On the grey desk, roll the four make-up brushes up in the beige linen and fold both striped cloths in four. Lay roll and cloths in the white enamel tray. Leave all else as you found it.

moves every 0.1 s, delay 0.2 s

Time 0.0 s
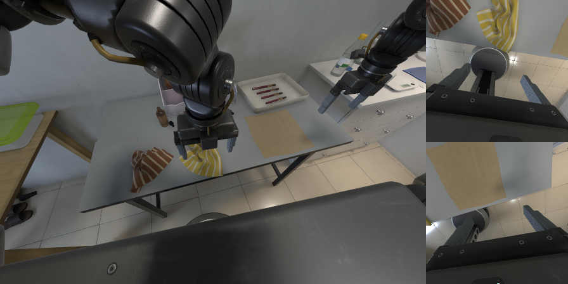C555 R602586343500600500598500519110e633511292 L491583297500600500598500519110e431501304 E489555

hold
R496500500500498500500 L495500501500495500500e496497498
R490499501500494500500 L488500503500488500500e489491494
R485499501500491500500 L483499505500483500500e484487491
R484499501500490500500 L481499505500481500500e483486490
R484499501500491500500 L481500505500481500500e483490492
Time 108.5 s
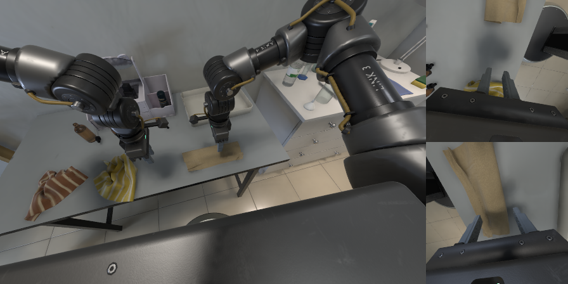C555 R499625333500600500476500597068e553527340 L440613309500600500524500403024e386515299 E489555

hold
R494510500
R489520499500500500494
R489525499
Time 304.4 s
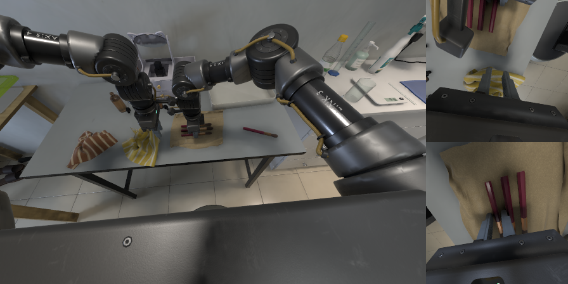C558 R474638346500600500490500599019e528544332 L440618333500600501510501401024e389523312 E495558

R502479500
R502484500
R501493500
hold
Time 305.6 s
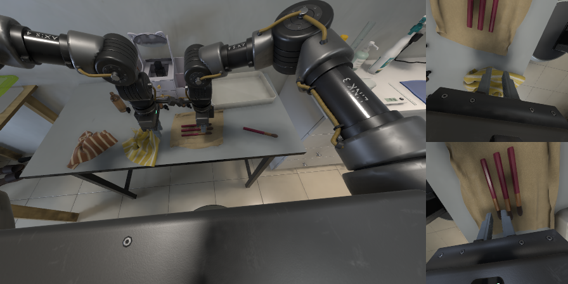C558 R487627346500600500496500600019e539535334 L440618334500600501510501401024e389523312 E495558

R545495502500507500504e543493501
R545497502499507500500
R547499502499507500500
R550502503500507500500
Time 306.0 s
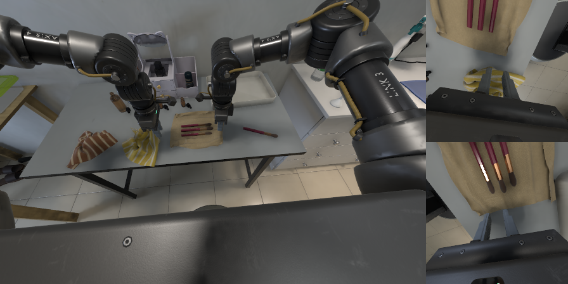C558 R505625347500600501506499600027e558533336 L440618333500600501510501401024e389523312 E495558

R554504503500507500500
R557507503500507500500
R556510503500507499500e548504488
R552512502500507499500e542504487
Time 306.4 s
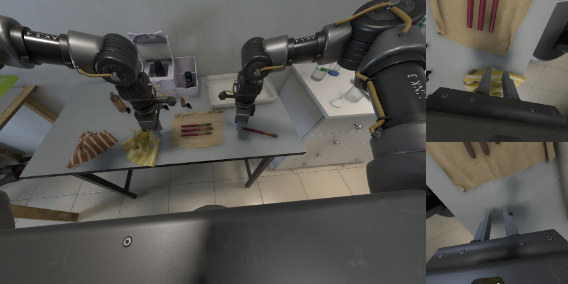C558 R526626349499600500516500599027e577533334 L440618333500600501510501401024e389523312 E495558

R543512502500508500500
R531511501500508500500
R518512501500506500500
R508512500
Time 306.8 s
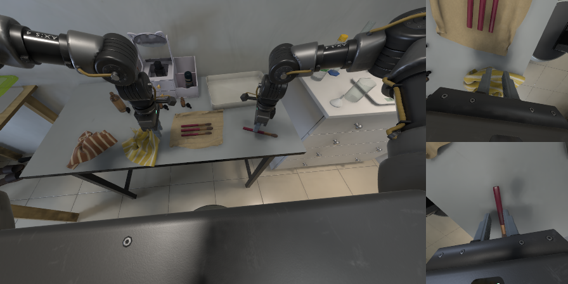C558 R545630350500600500527500596027e595535329 L440617333500600501510501401024e389523312 E495558

R502513500
R499512500
R499511500
R500509500
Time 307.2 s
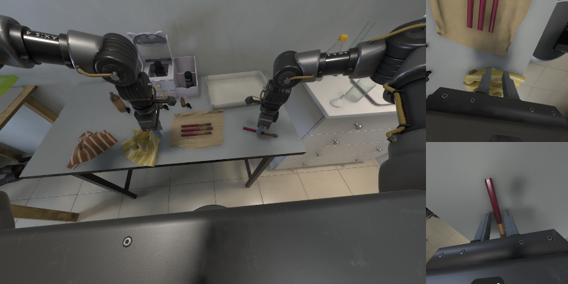C558 R549635350500600500531500595027e599539328 L440618333500600501510501401024e389523312 E495558

R500505500
hold
hold
R500500500500500500489
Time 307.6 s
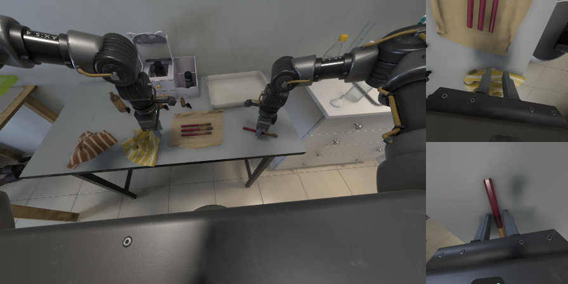C558 R548639350500600500530500595027e598541329 L440617333500600501510501401024e389523312 E495558

hold
hold
hold
hold
hold
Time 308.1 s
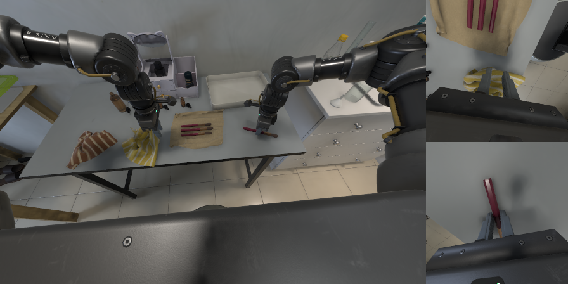C558 R549639350500600500530500595016e598541329 L440618333500600501510501401024e389523312 E495558

R500500500500500500491
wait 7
R499492500
R499484499
R498480500
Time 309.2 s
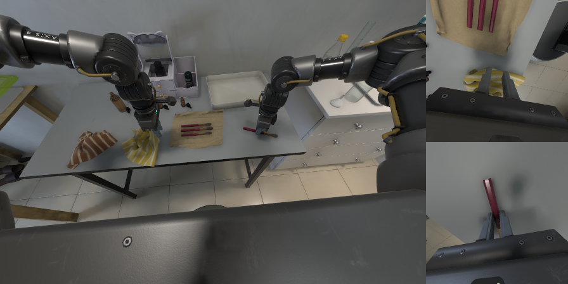C558 R549639350500600500530500595013e598542329 L440617333500600501510501401024e389523312 E495558

R497482499
R490485498499497500500e492487502
R482487498500494500500
R469489496500493499500
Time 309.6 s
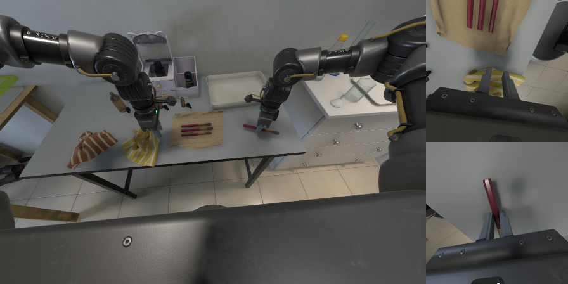C558 R548632350500600500530500595013e599537328 L440617334500600501510501401024e389523312 E495558

R458489494500493499500
R449490493500493500500
R444492492500493501500e452492511
R445494491500493500500e451496510
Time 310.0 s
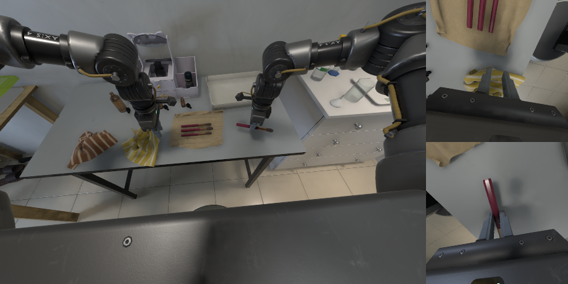C558 R536627348500600500522500598013e589534331 L440618333500600501510501401024e389523312 E495558

R448496492500493500500e450497507
R449500492500492500500
R449503493500492501500
R447505492500493501500
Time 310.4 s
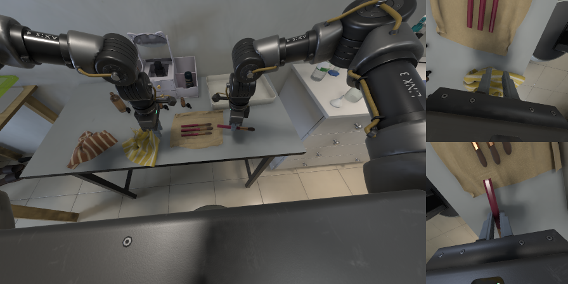C558 R515625345500600500512500599013e570532335 L440618334500600501510501401024e389523312 E495558

R446507492500493500500
R448509492500493500500
R454510493500493500500
R464511494500493501500e463507493
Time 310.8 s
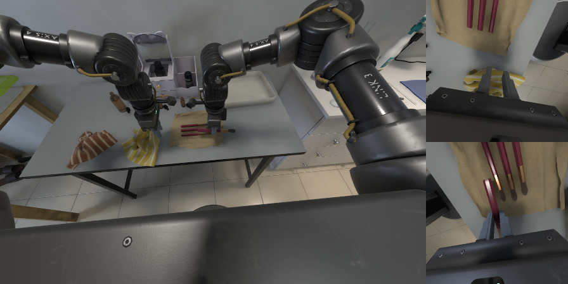C558 R493626342500600500501500600013e549534336 L440617333500600501510501401024e389523312 E495558

R475511496501493501500
R486511498
R493513499
R496513500500500500500
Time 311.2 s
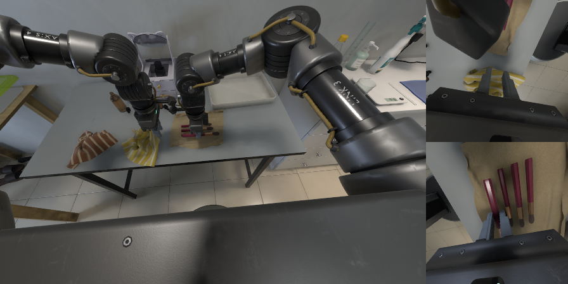C558 R478631339500600500492500600013e534537333 L440618333500600501510501401024e390523312 E495558

R497513500
R498511500
R500508500500500500509
R500504500
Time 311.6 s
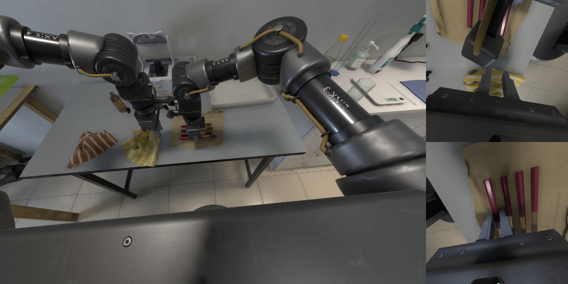C558 R475636339500600500490500600013e530541332 L440618333500600501510501401024e389523312 E495558

R500501500500500500510
R500500500500500500505
R500499499
R501495500
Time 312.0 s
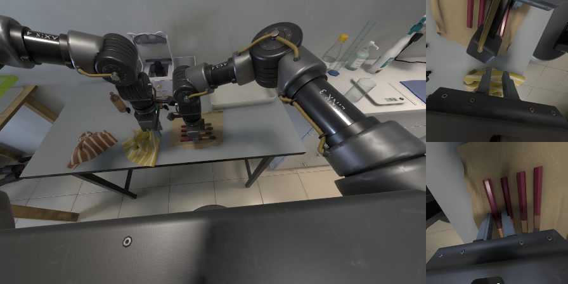C558 R475638339500600500490500600023e530543332 L440618333500600501510501401024e389523312 E495558

R501489500
R502482500
R502478500
R502484500
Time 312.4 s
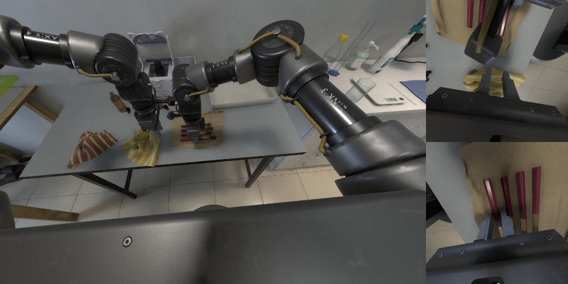C558 R475637339500600500490500600019e530542332 L440618333500600501510501401024e389523312 E495558

hold
hold
hold
hold
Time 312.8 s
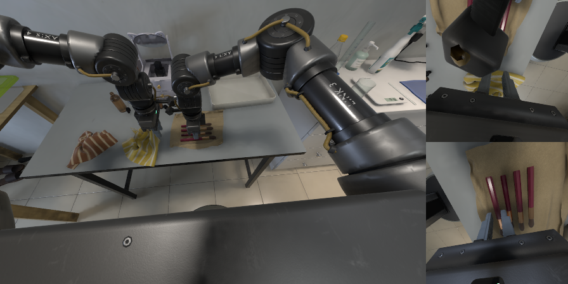C558 R476630339500600500490500600019e532538333 L440618334500600501510501401024e389523312 E495558

R500498507500500500530
R500497513500500500540
R499497516500500500540
R499498514500500500540
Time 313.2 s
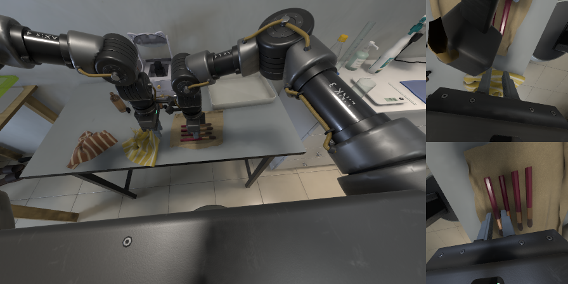C558 R476630341500600500490500600019e532538333 L440618334500600501510501401024e389523312 E495558

R499499512500500500540
R500500510500500500540
R500503509500500500540
R501506508
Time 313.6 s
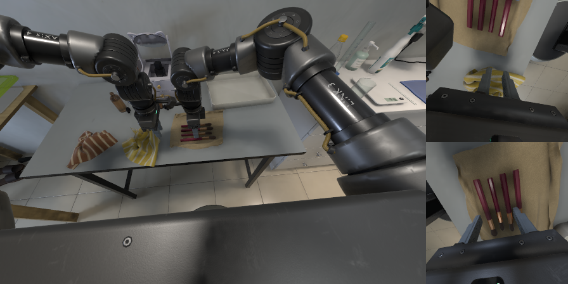C558 R475630346500600500490500600075e531537332 L440618333500600501510501401024e389523312 E495558

R501509506
R500511504
R500511502
R500511500
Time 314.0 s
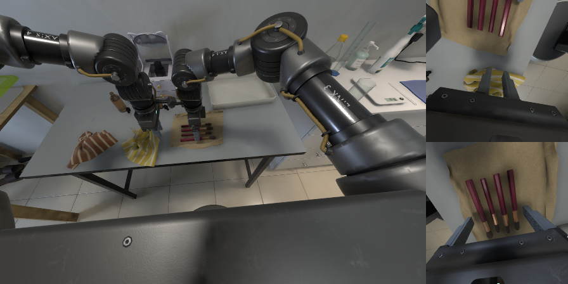C558 R476632349500600499490501600108e530539332 L440618333500600501510501401024e389523312 E495558

R500511500e499503500
R500511500e498504500
R500506500
hold
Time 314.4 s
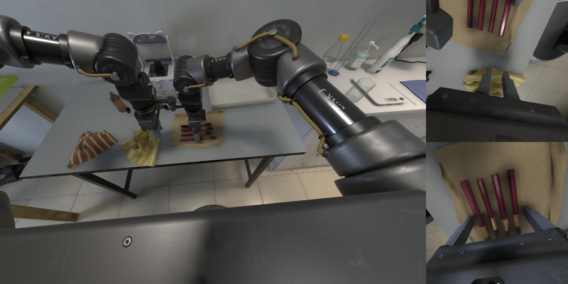C558 R476637349500600500490500600108e529542332 L440617333500600501510501401024e389523312 E495558

R500501500
hold
hold
R500500499500500500492
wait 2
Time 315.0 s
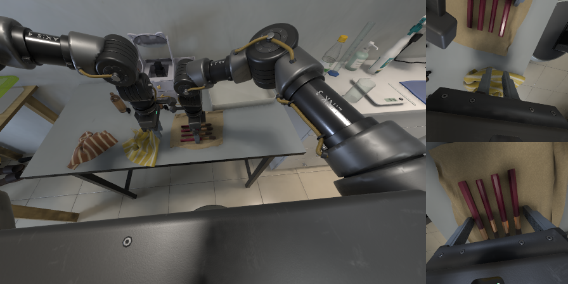C558 R476639349500600500490500600108e528543332 L440618333500600501510501401024e389523312 E495558

hold
R500500500500500500492
hold
hold
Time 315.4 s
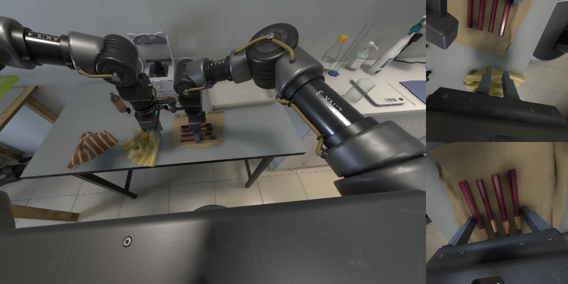C558 R476639349500600500490500600100e528543332 L440618333500600501510501401024e389523312 E495558

hold
R500499500500500500492
hold
hold
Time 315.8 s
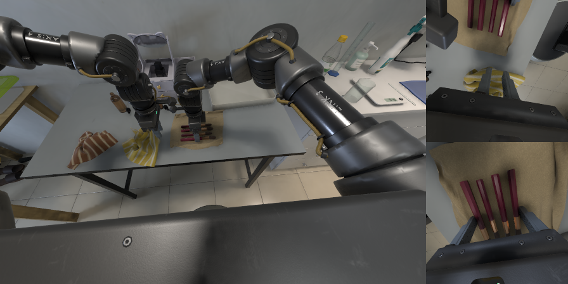C558 R475639349500600500490500600086e528543332 L440618333500600501510501401024e389523312 E495558

hold
R501500500500500500492
hold
hold
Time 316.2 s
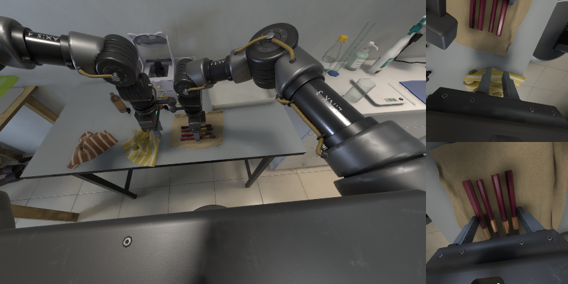C558 R475639349500600500490500600078e528543332 L440618333500600501510501401024e389523312 E495558

hold
R500500500500500500493
hold
hold
hold
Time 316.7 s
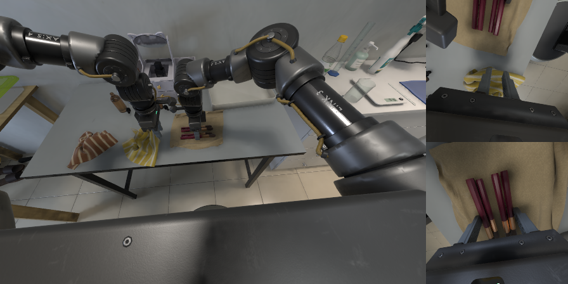C558 R476639349500600500490500600069e528543332 L440618333500600501510501401024e389523312 E495558

R500500500501500500492
hold
R500500500500500500500
hold
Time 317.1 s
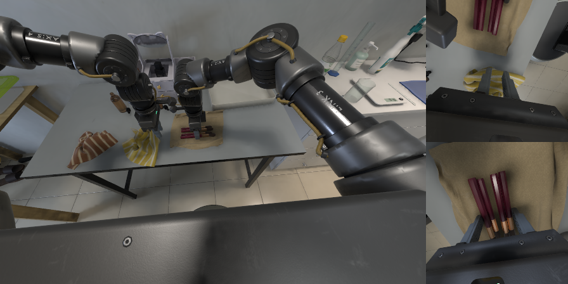C558 R476639349500600500490500600061e528543332 L440618333500600501510501401024e389523312 E495558

R500500499500500500492
hold
hold
hold
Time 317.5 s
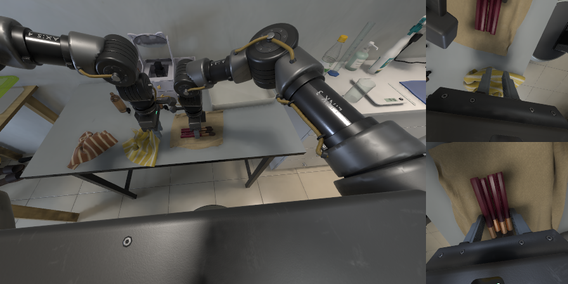C558 R476639349500600500490500600054e528543332 L440618333500600501510501401024e389523312 E495558

hold
hold
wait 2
R500499500500500500509
hold
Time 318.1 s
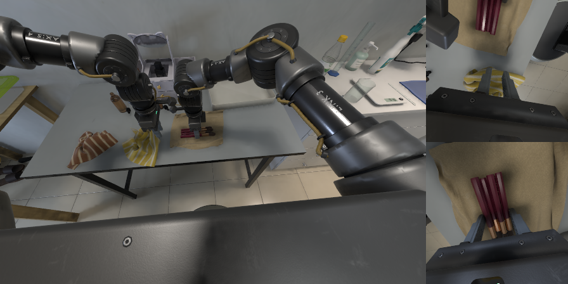C558 R476639349500600500490500600054e528543332 L440618333500600501510501401024e389523312 E495558

hold
hold
R500497500
R500490500
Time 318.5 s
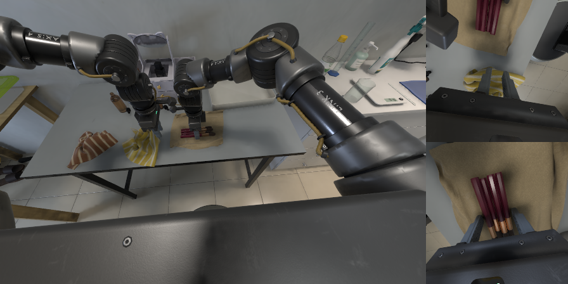C558 R476639349500600500490500600063e528543332 L440618333500600501510501401024e389523312 E495558

R501484500
R502480500
R505482498500500500491 L501501499
R510486496 L503503499
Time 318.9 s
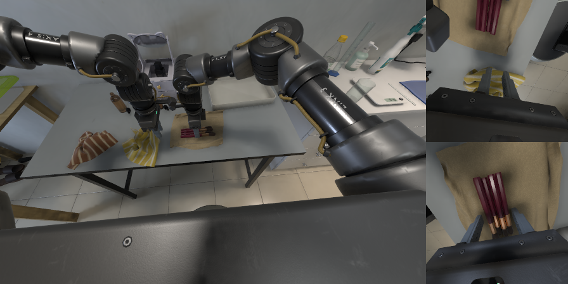C558 R476634349500600500490500600063e529541332 L440618333500600501510501401024e389523312 E495558

R518490492500500500482 L505506498
R526491488 L508508497
R531493484499500500491 L510510496
R532495483 L512511496
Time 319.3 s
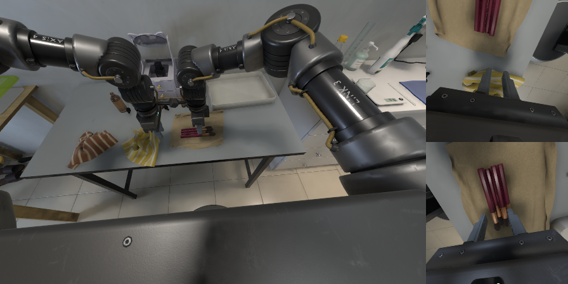C558 R481629347500600501490499600045e534536333 L442620333500600501510501401024e390524313 E495558

R530498484500500500494e529493503 L511512496
R526501485 L511512496
R524503485500500500495 L511512496e512506506
R523505484499500500500 L512512496
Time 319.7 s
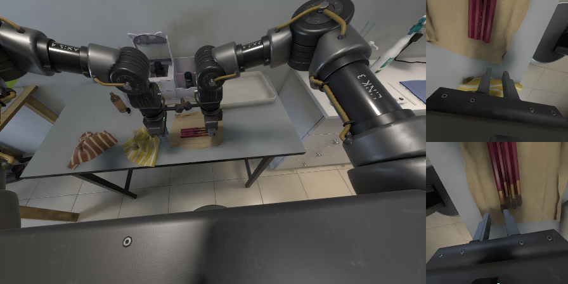C558 R493627341500600501490499599029e547534335 L446624331500600501510501401024e393527315 E495558

R518505487 L511510497
hold
R502501498
hold
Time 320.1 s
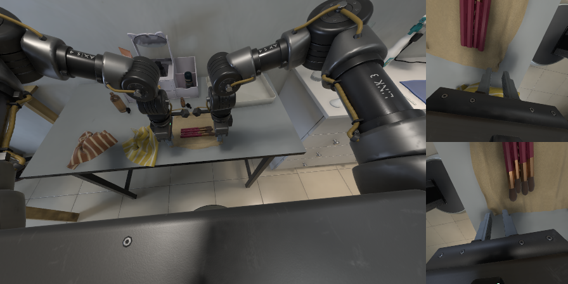C558 R501629335500600500490500600024e556534336 L450629330499600500510501401024e398530318 E495558

R500500500
hold
hold
hold
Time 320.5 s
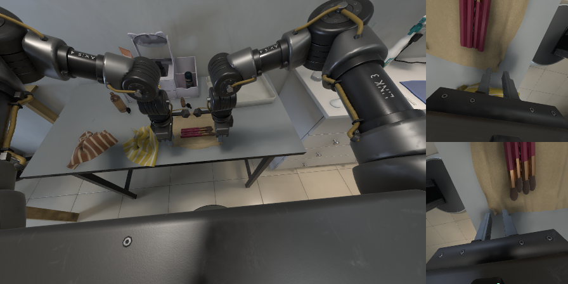C558 R502629335500600500490500600024e557534336 L451629330500600501510501401024e399530318 E495558

R500500501
hold
hold
hold
